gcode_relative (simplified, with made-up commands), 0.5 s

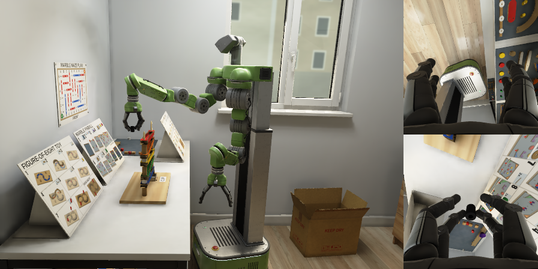R 631 38 1011, 1 -7 -100, 99 15 0, 36, tips 18 -26 147, 18 26 147, -18 16 148, -18 -17 149. L 245 396 706, 0 0 -100, 91 -41 0, 126, tips 18 74 147, 18 -74 147, -18 -74 147, -18 74 147. Base. Camera 676 1691 1350, -25 -94 -22, -97 25 4

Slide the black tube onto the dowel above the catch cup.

T1 G91 G1 X0.3 Y1.5 Z-0.4 A0.0 B0.0 C0.0 S36.2
T2 G91 G1 X0.4 Y1.1 Z-0.8
